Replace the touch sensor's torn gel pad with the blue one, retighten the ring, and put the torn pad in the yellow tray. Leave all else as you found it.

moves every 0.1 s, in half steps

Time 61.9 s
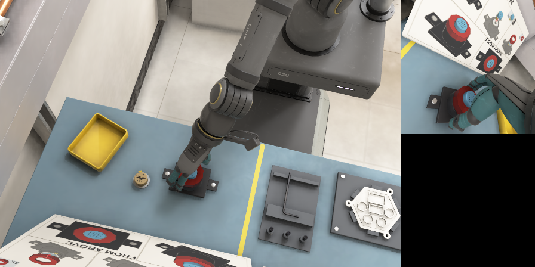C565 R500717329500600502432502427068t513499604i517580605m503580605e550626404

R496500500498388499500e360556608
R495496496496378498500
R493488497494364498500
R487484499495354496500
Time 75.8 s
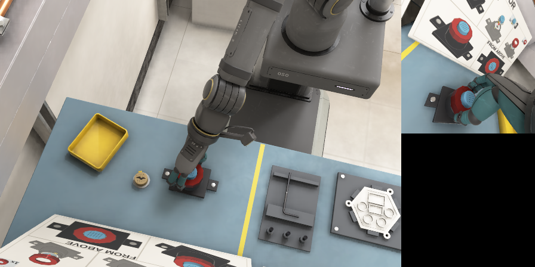C565 R499717329501600500426501432046t510509604i519569605m503568605e549626405

R501498498499600502500
R501498498501578503500
R502498496501560503500
R502500496501552503500
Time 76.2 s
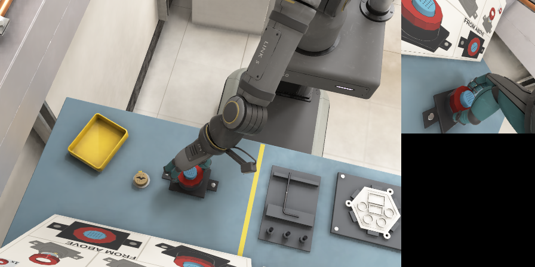C565 R499717330501600500403501476047t512509605i519569605m503567605e556627396

R502500496501550503500
R502500496500550500500
R502500496500568500500
R502500496500592500500
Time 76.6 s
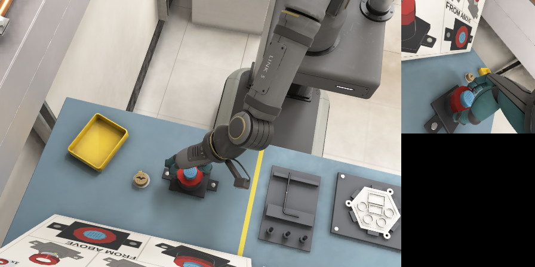C565 R499717330500600499400501507047t512509605i519569605m503567605e556630391

R502500496502606501500e483560434
R502500496502604501500
R502500496502592501500
R500500496500580500500
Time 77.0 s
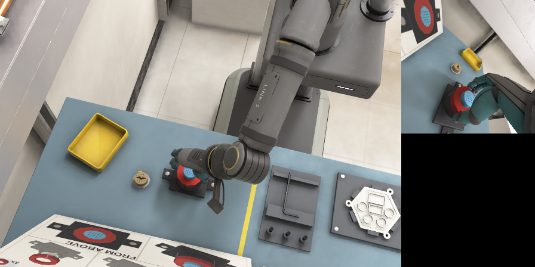C565 R499717330500600500417500556047t511509605i519569605m503568605e553640381

R500500496500568500500t509541486
R501500498501558498500
R501500498501548498500
R501500498501542498500
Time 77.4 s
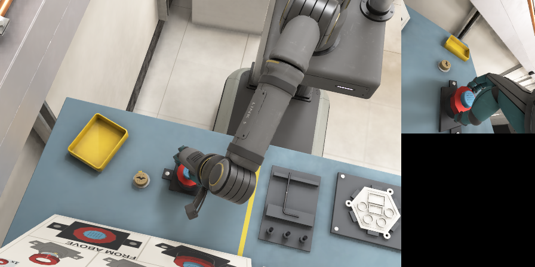C565 R499717329500600500447500585046t509509604i520569605m503568605e550649376

R501498498500530500500t512541486i497472493
hold
hold
Rt514541486
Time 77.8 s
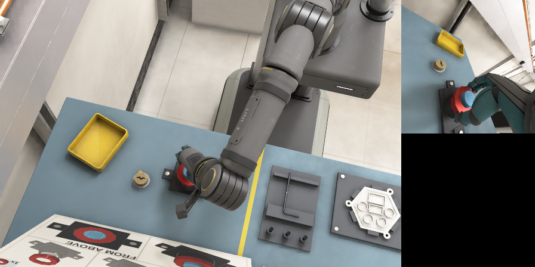C565 R499717329500600500457500590046t509509604i519569605m503568605e549653374

hold
hold
Rt509526495i498482497m500491498
R498498499500500500500t501505500i500497500m500498500
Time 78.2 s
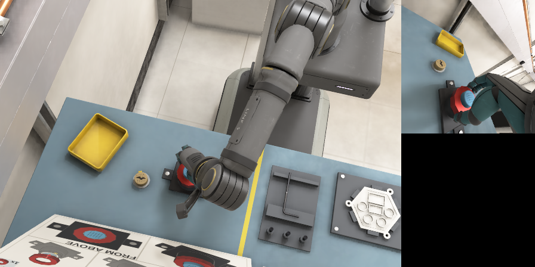C565 R499717329500600500457500590047t510509604i519569605m503569605e549653374

Rt499499500i500501500m500501500
Rt500499500i500501500m500501500
R501500498500500500500t501499500i500502500m500502500
Rt501498500i500502500m500502500
Rt502492499i500507500m501507500
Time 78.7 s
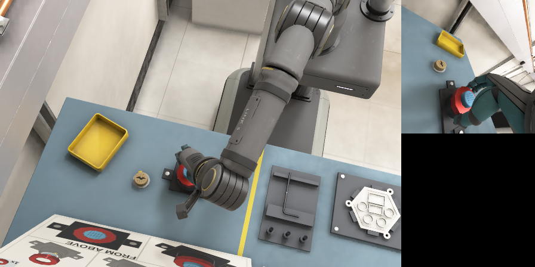C565 R499717329500600500457500590053t509506604i519572605m503571606e549653374

Rt503490499i499513499m501513499
Rt503492500i499511500m501511500
Ri499505500m500505500
R499496502t501499501i499498500m500499500
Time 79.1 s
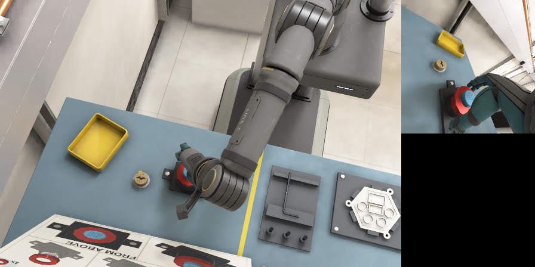C565 R499717329500600500457500590074t512497604i518585605m504583606e549653374

R499478502t501501500i499496500
R497454501501496498500t501503500i500498500m500499500
R485438500500474500500t500508500i500495500m500495500
R468438499500446500500t500513500i500489500m500489500
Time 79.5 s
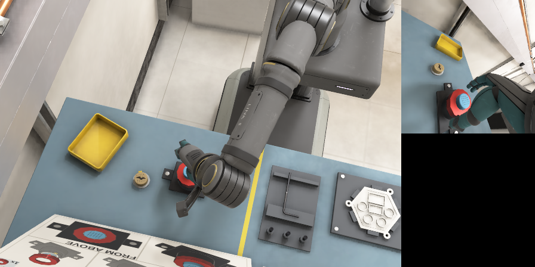C565 R499711329500600500454500589068t513500604i518580605m503580605e550650375

R451454498500416500500i500488500m500488500
R439474500500398500500t500505500i500495500m500495500
R433490500500386500500t500503500i500496500m500495500e498432566
R431496499500380500500t500506500i500496500m500498500e489438571
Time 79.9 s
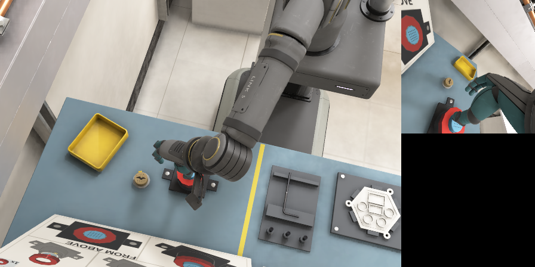C565 R491706329500600500420500560048t513509604i518570605m503571605e551639383

R431498499499378502500t500501500i500499500m500499500e480450572
R432500497499380502500t500505500i500497500m500498500
R435508498499388502500t500498500i500501500m500499500
R440518498497398501500t500499500i500499500
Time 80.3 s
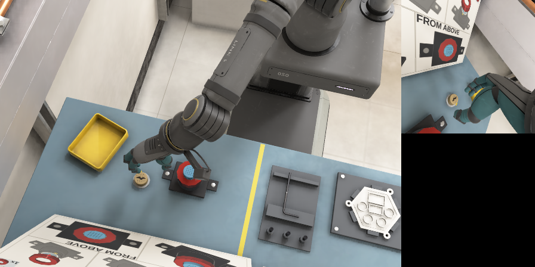C565 R480706329500600501400501495042t513513604i518567605m503568606e547632395

R457530499497426501500i500501500
R474542500497458501500
R490536498498482499500
hold
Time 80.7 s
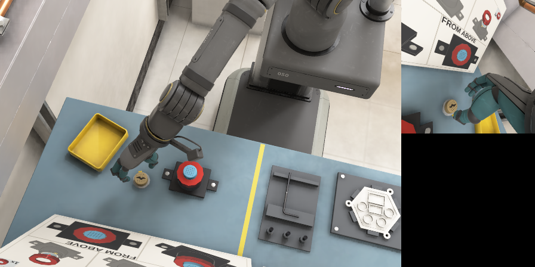C565 R473711329500600500410500456043t513512604i518568605m503568606e541634399

hold
hold
R500516500
R500532500
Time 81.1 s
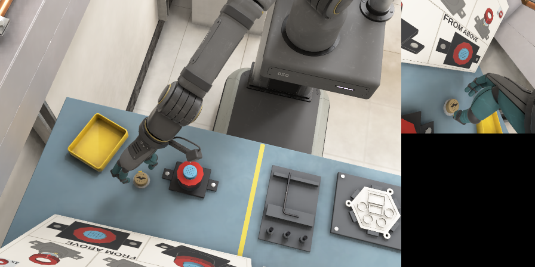C565 R473713329500600500411500455044t513511604i518568605m503568606e540634398

R500548500
R500552500t500503500i500497500m500497500
R500546500t500505500i500495500m500495500
R500536500500502500500i500495500m500495500
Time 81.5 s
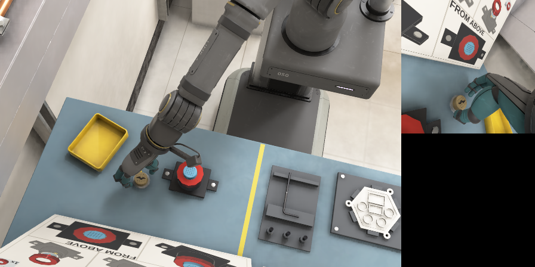C565 R473721329500600500411500455039t513513604i518566605m503565606e539637396

R500522500t500504500i500495500m500494500
Rt500504500i500495500m500494500
Rt500504500i500495500m500494500
Rt500504500i500495500m500494500
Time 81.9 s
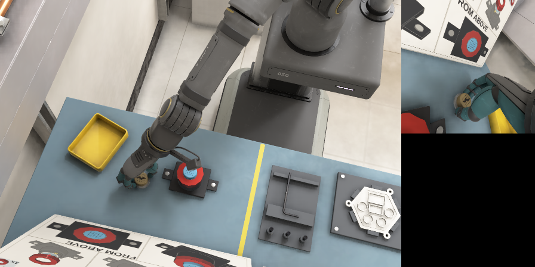C565 R473724329500600500410500456030t513517604i518560605m503559606e539638395

Rt500504500i500495500m500494500
Rt500502500i500495500m500500499
Rt500499500i500494500
Rt500503500i500498500m500497499
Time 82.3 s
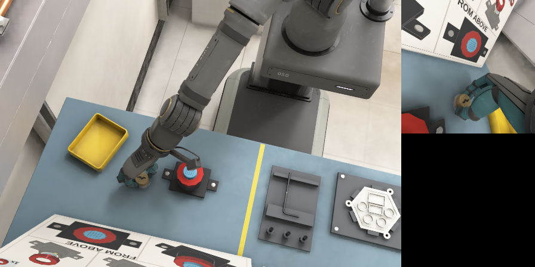C565 R473724329500600500410500456026t513518605i518556606m503557605e539638395

R500490500t500508498i500496498m500495499
R500468500t501511498i500495498m500495499
R489448511500498500500
R471436527m500495499
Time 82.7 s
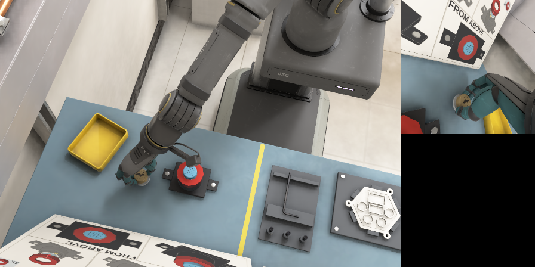C565 R472719329500600500411500455024t513519605i518555605m503556606e540636396

R446446551500494500500
R420464575500494500500
R408484589500492500500
R404494592500492500500e446518564
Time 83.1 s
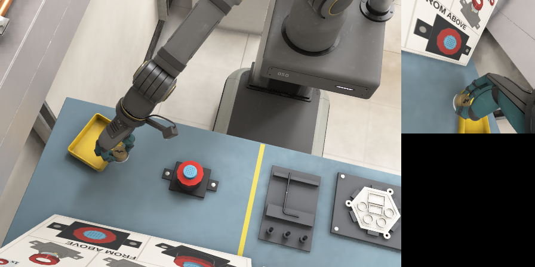C565 R459713341500600500412500452022t513520605i518556605m503554605e535635404

R419498578500492500500
R437500560
R460500537
hold
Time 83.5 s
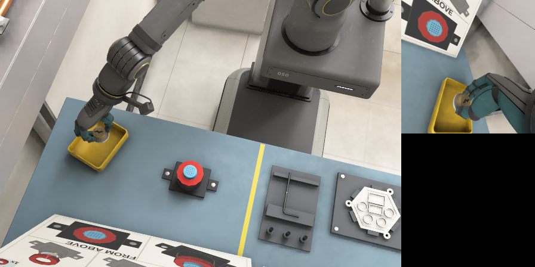C565 R449713351500600500414500449022t513520605i518556605m503554605e528639412

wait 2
R500500500
hold
R500502500
R500516500
R497532501
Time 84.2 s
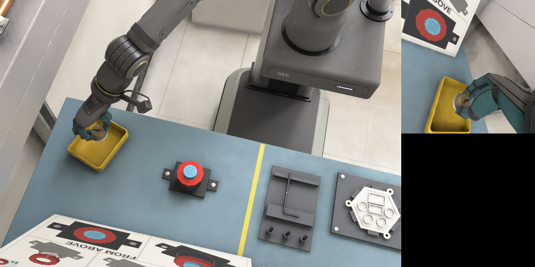C565 R449713352500600500414500450022t513520605i518556605m503554605e528639413

R497544501
R497546501
R500538500
R501530498t501507499m500498499
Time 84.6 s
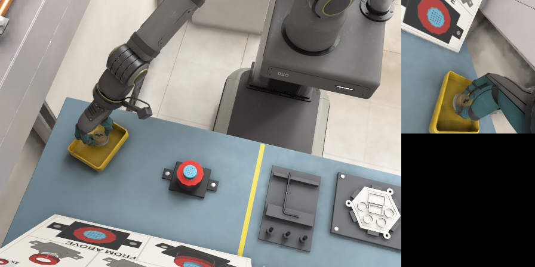C565 R448720352500600500414500450022t513520605i518556605m503554605e526641411

R500516500t500502500i500499500m500499500
Rt500499500i500501500m500501500
Rt500499500i500502500m500502500
Rt500498500i500502500m500503500
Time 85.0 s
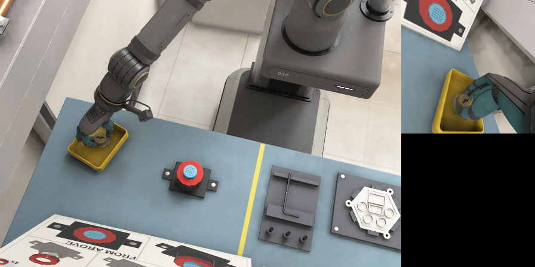C565 R448723352500600500414500450025t513518605i518557605m503555605e526642411

Rt500498500i500503500m500504501
Rt500496500i500504500m500505501
Rt500498500m500506501
hold
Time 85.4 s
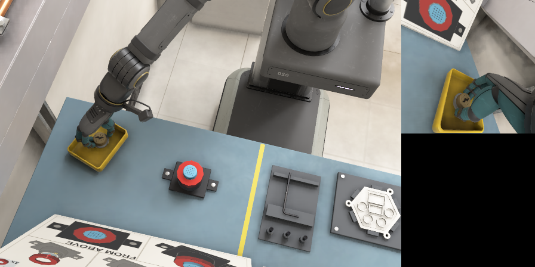C565 R448723352500600500414500450031t513515605i518561605m503558605e526642411

Rm500505501
hold
hold
R501476498
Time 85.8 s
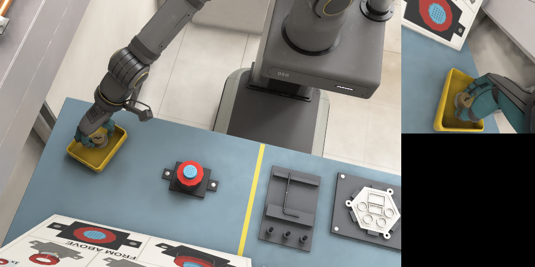C565 R448723352500600500414500450033t513515605i518561605m503560605e526642411

R502448501
R511412505m500502500
R528392516t500501500
R556386533m500500499
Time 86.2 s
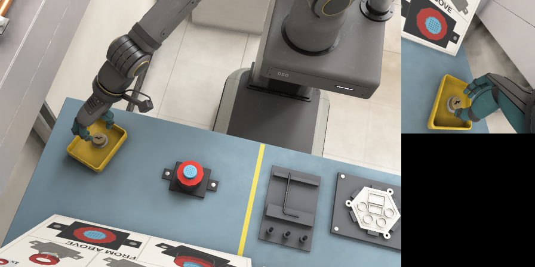C565 R450711353500600500414500450034t513515605i518561605m503563606e529637414

R583392551t500499500i500503500m500501500
R599400560t500493500i500508500m500507500
R599412558t500487500i499513500m500513500
R581432545t500484500i499516500m500516500
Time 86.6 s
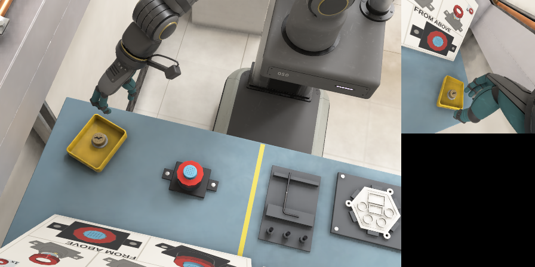C565 R464694362499600499414499450045t513510605i518568606m503569606e546623421

R558454533
R533474519
hold
hold
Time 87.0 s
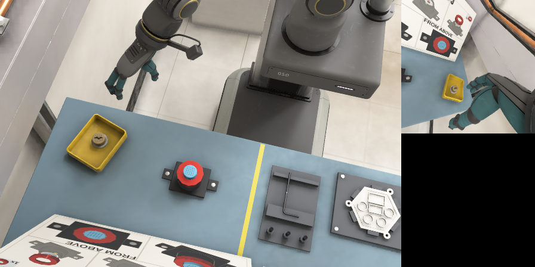C565 R472688366500600500414500450069t513499605i517580606m503580606e556619423

hold
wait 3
R498498499
hold
hold
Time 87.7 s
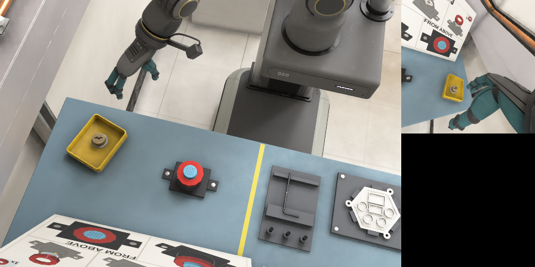C565 R472687366500600500414500450069t513498605i517580606m503580606e556619423

hold
hold
hold
hold
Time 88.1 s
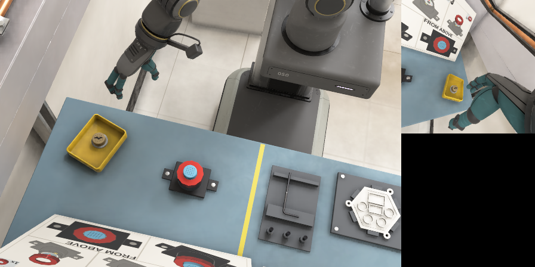C565 R472687366500600500414500450069t513498605i517580606m503580606e556619423

hold
hold
hold
hold
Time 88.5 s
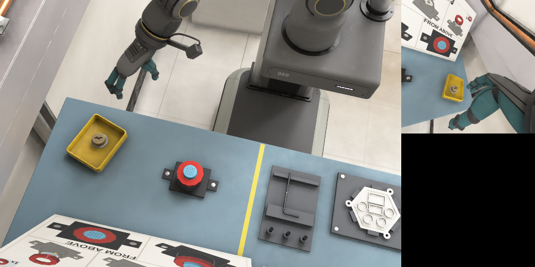C565 R472687366500600500414500450069t513498605i517580606m503580606e556619423

done
